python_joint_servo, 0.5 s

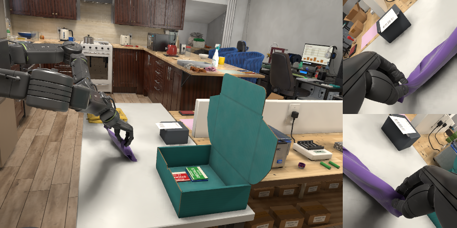R joints 92 36 -112 105 47 -51 73, 552 -81 854, 2 1 -100, 96 29 2, 0, tips 14 39 102, 18 49 106, 3 47 104, -10 43 102, -23 45 92. L joints 95 34 -116 117 43 -73 105, 504 101 854, 2 0 -100, -99 -14 -2, 0, tips 15 -38 102, 19 -49 106, 4 -46 104, -11 -42 102, -23 -44 92. Torso joints 675. Base. Camera 432 -1029 1302, 30 90 -31, 96 -28 9
right.servo_j([1.613, 0.622, -1.962, 1.833, 0.824, -0.891, 1.274])
right.gripper.move(0.000)
right.move_thumb(0.014, 0.039, 0.102)
right.move_index(0.018, 0.049, 0.106)
right.move_middle(0.003, 0.047, 0.104)
right.move_ring(-0.010, 0.043, 0.102)
right.move_little(-0.023, 0.045, 0.092)
left.servo_j([1.656, 0.600, -2.025, 2.038, 0.743, -1.269, 1.834])
left.gripper.move(0.000)
left.move_thumb(0.015, -0.038, 0.102)
left.move_index(0.019, -0.049, 0.106)
left.move_middle(0.004, -0.046, 0.104)
left.move_ring(-0.011, -0.042, 0.102)
left.move_little(-0.023, -0.044, 0.092)
torso.move(0.675)
base.move(0.000, 0.000, 0.000)

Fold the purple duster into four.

right.servo_j([1.740, 0.610, -1.908, 1.799, 1.036, -0.934, 1.137])
right.move_thumb(0.015, 0.051, 0.096)
right.move_index(0.017, 0.037, 0.100)
right.move_middle(0.004, 0.043, 0.103)
left.servo_j([1.853, 0.615, -2.024, 2.025, 0.950, -1.235, 1.730])
left.move_thumb(0.015, -0.051, 0.096)
left.move_index(0.017, -0.037, 0.101)
left.move_middle(0.003, -0.043, 0.102)
left.move_ring(-0.011, -0.043, 0.102)
torso.move(0.672)
